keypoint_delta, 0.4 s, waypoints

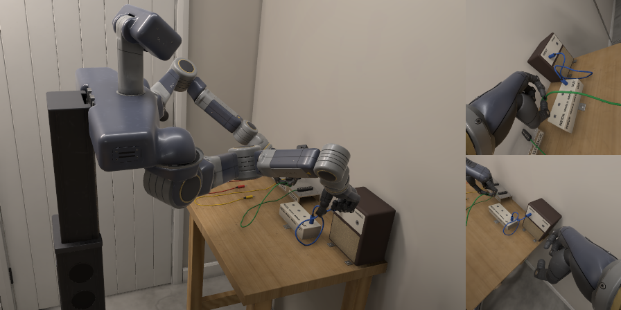R 292 613 1032, -14 98 16, 74 0 67, 15, tips 18 26 106, 17 68 108, 6 44 74, -10 40 66, -21 39 60. L 242 728 1394, 35 93 -7, -83 35 43, 1, tips 17 -35 106, 22 -56 108, 7 -45 62, -10 -43 56, -22 -42 50. Base. Camera 867, 3 41 91, 100 -7 0

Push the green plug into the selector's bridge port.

R500500499497500498503500504t500500500i500501500m500500500r500500499l500500500 L536501509485491432482495449t503489495i498510493m500500500r500500500l500500501 B500500500
